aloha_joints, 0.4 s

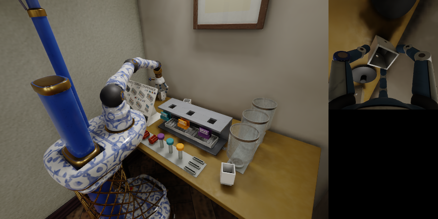R joints -35 78 -44 44 48 61 17, 699 229 90, 15 5 -99, 96 -25 14, 70, tips 0 -42 147, 37 21 147, -38 22 147. Torso joints 580. Base. Camera -336 -655 716, 65 55 -52, 60 -79 -8
[-0.604, 1.362, -0.765, 0.766, 0.844, 1.068, 0.305, 0.49, 0.000, -0.042, 0.147, 0.037, 0.021, 0.147, -0.038, 0.022, 0.147, 0.580, 0.000, 0.000, 0.000]

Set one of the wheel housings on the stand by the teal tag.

[-0.600, 1.370, -0.755, 0.767, 0.850, 1.055, 0.299, 0.33, 0.000, -0.033, 0.147, 0.033, 0.019, 0.147, -0.036, 0.021, 0.147, 0.580, 0.000, 0.000, 0.000]
